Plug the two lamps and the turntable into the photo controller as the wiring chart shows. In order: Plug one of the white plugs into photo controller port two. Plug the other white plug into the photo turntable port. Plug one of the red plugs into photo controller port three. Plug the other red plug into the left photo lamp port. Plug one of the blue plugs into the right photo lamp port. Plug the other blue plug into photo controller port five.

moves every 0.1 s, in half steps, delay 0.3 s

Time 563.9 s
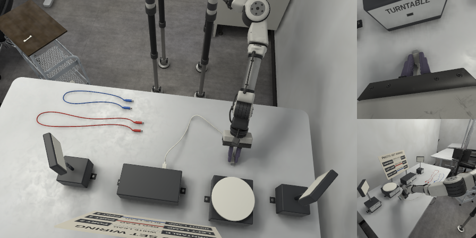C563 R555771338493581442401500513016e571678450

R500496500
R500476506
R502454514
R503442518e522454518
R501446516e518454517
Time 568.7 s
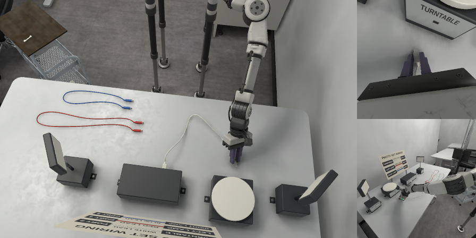C563 R557771337502581441409476465017e570676448

R499500498504500492500
hold
R500500500500500500491
R500500500500500500491
R500500500500500500491
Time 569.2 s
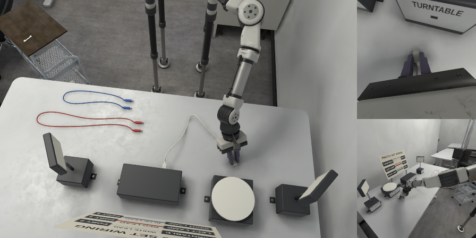C563 R557771337521583448407500463017e564673441

hold
hold
hold
R499476498
R499450496500504500500
R496436493500516500500e513452509
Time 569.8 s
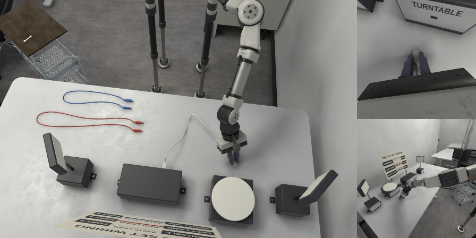C563 R557771336521583449407500463016e564673441

R494442487500530500500e513452509
R492466481501542502500e508478506
R489494478501548502500e503508503
R489510472498548501500e495530497
R489522472500544500500
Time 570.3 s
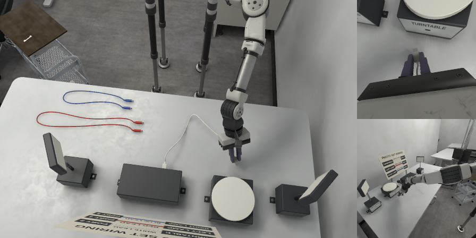C563 R556759335515583446403501475016e567664442

R492514481500526500500
hold
R500498500497502499500
hold
hold
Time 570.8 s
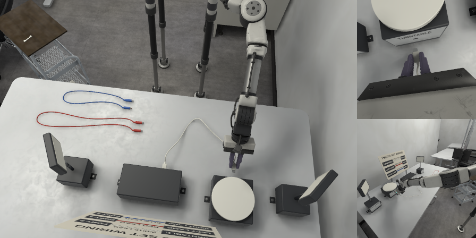C563 R554761329493583445401499512016e566672442

hold
R496506489
R492510480502502499500
R491510478
R494504479
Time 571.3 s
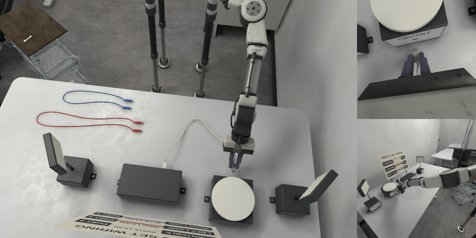C563 R554761329493583444401500513016e566672442

hold
R499500496
hold
hold
R498500494
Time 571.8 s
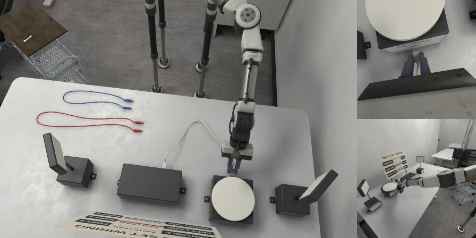C563 R552763324493583445401500513016e561676438

R498498488
R498498486
R498500488
R498502486498498501500
R497502482
R496502480
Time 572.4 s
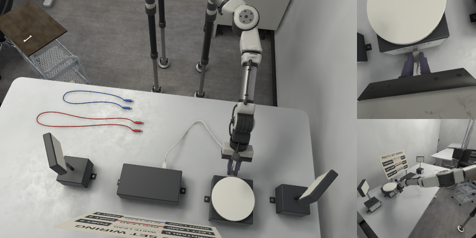C563 R552763322493583445401500513016e559677437

R495502476
hold
hold
R497502490
R498502494
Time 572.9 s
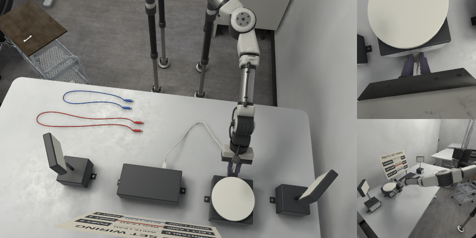C563 R552763320493584446401500513016e557679435

R498500501
R499500504
hold
R499500504
hold
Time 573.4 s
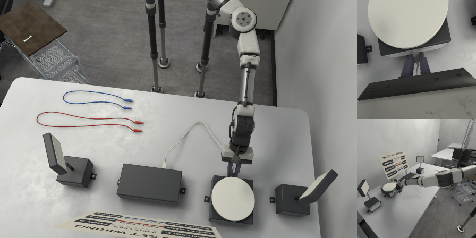C563 R552763320493583445401500513016e558678436

hold
R498500501
R497500497502502499514
hold
hold
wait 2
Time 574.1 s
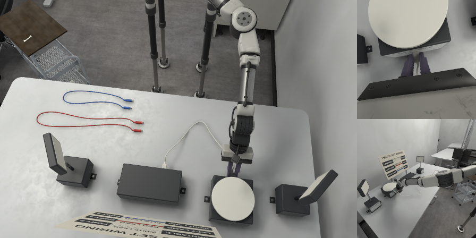C563 R552763320493583445401500513016e558679436

hold
R503498501
R503486510e514480504
R504474520e527466513
R504468526e532460522
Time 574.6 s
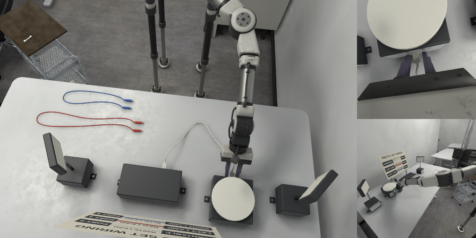C563 R551763319493583445401500513030e557679436

R501470525
R501482516
hold
hold
R499500498
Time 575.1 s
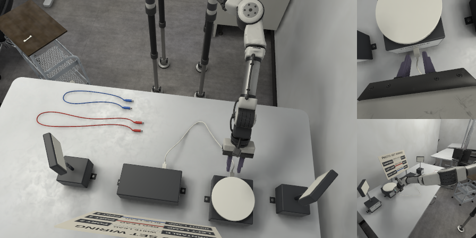C563 R552756324493583445401500513030e563671439

R494498502500498500497
R462488514500488500497
R430480530500476500500
R414478539502470499500
R414482539504468501500
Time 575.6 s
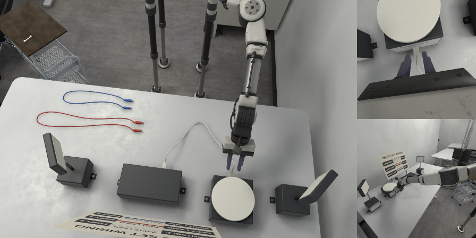C563 R552756325493583445401500513030e564670440

R414488539503464503500
R414492539503458503500e471484475
R412496540503454501500e460494466
R410500540503452501500e452506460
R410502540503452501500e445510458
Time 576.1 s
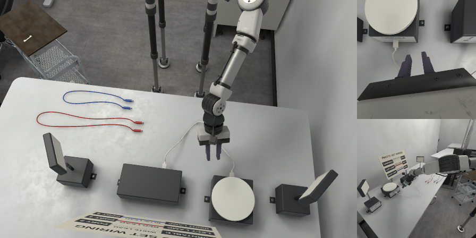C563 R530751335508584446401500486027e561655437

R412500542503452501500e438514456
R411502544503452503500e435518457
R410500542503452503500e429514459
R410502542503452501500
R409502543503452501500
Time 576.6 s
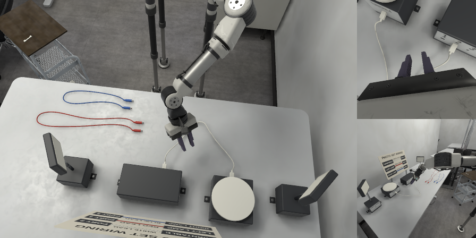C563 R507750346529585456416499445027e548656426

R411502544503452501500e422526472
R413504544503454501500e419524475
R414510541503460501500e423530480
R418516538503466501500e426532485
R421520537503470501500e430530490
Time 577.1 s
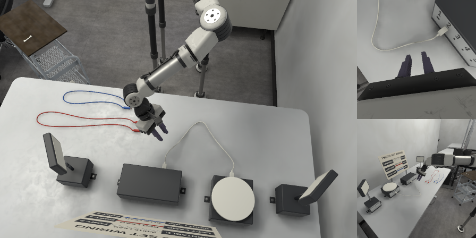C563 R483750358543586474449499414027e528662417

R423524536501474502500e436530495
R425528536501476502500e437532499
R432528531501478502500e442530501
R457516517
R487506506500496500500
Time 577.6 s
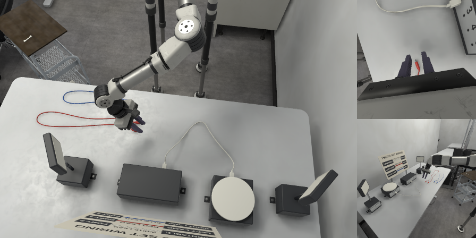C563 R461755369548587490479500402027e508670413

hold
R502500499
R502504499
R508518500
R516534497500498500500
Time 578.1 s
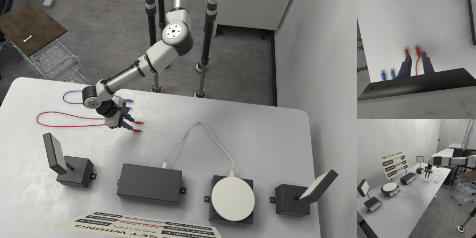C563 R451758374548588496490501401027e499674413

R520542498
R518542499500498500500
R512534498
R506526500
R502520499e494504502
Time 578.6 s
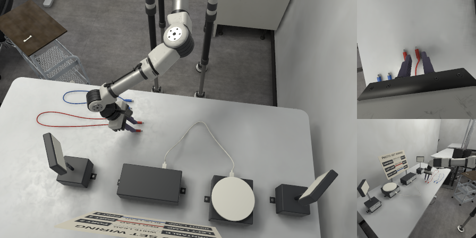C563 R454765373548588496490501400027e500678414

R500516500
hold
hold
hold
R501500502500500500473
